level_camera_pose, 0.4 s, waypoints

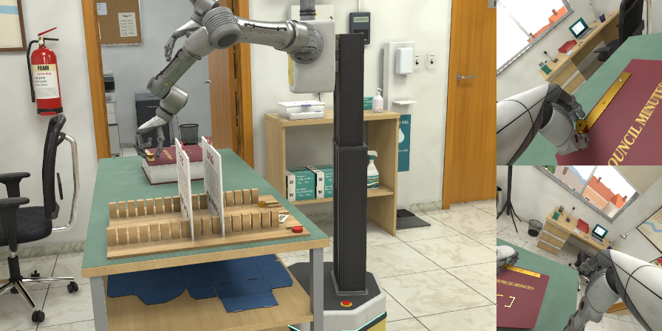R -260 50 2167, 0 100 0, -100 0 4, 104, tips 9 -10 133, 25 112 135, 7 113 135, -11 113 131. L -371 385 1906, 0 100 1, 100 0 -5, 31, tips 15 -27 134, 25 -74 135, 7 -74 135, -11 -43 70. Base. Camera 1333, -1 23 97, 100 3 0
R435512792500600500400500504104t500500500i500500500m500500500r500500500 L407596726500600501600500495031t500500500i500500500m500500500r500500500 B500500500

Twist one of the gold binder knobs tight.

L407596726500600500590500544031t500501500i500501500r500500501
